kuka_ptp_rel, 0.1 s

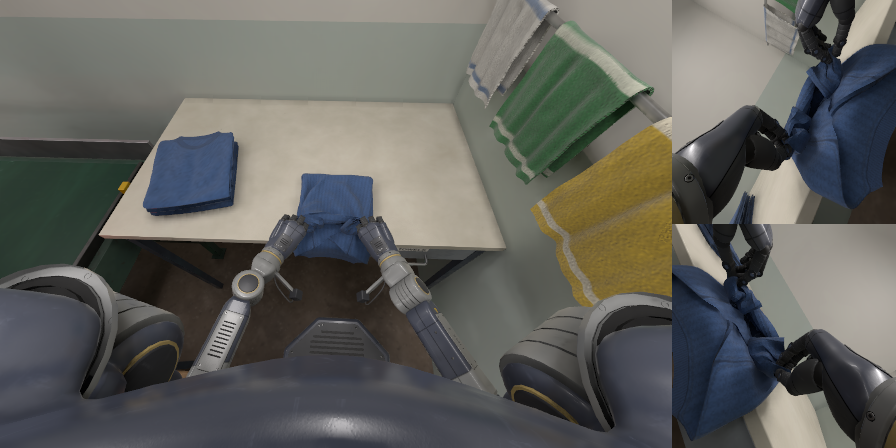R joints -32 -27 5 109 -39 -7 18, 420 -72 854, 70 1 -72, 58 59 57, 0, tips 16 44 122, 22 58 126, 4 58 125, -13 52 122, -28 54 109. L joints -14 -31 6 110 77 -12 -101, 416 128 854, 70 0 -71, -59 57 -57, 0, tips 15 -45 122, 20 -59 126, 4 -55 125, -13 -50 122, -28 -53 109. Torso joints 603. Base. Head 3 60. Camera 97 3 1448, 50 2 -87, 5 -100 0

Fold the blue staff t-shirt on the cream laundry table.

R: PTP_REL {A1 2.04, A2 -0.16, A3 -1.25, A4 -0.73, A5 -0.76, A6 1.22, A7 0.03}
L: PTP_REL {A1 1.40, A2 -0.12, A3 -0.90, A4 -0.85, A5 4.98, A6 -0.52, A7 -5.67}
SET_torso({t1 1.4})
